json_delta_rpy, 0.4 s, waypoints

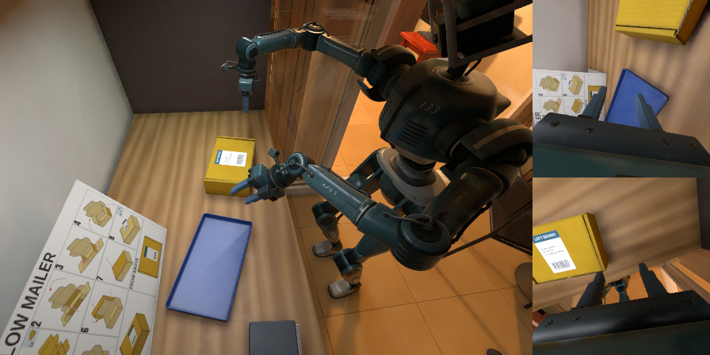R 505 -369 194, 0 1 -100, -31 -95 -1, 60. L 608 36 150, 69 -23 -68, -65 21 -73, 50. Base. Camera 693 490 743, -22 -64 -74, -96 26 6

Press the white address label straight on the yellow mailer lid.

{"done": true}
